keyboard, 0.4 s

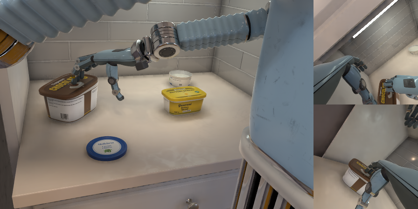R -148 294 749, -13 99 7, -92 -15 36, 108, tips 16 16 123, 25 162 124, 6 166 122, -11 163 119, -28 160 99. L -189 32 707, 0 100 0, 33 0 -94, 108, tips 16 -23 126, 25 -155 127, 7 -155 127, -11 -156 122, -28 -156 103. Camera 1284, 3 41 91, 100 -7 0

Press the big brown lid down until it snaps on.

R> a4 r17 w1 index -1 0 -1 middle 0 -3 -1 L> a1
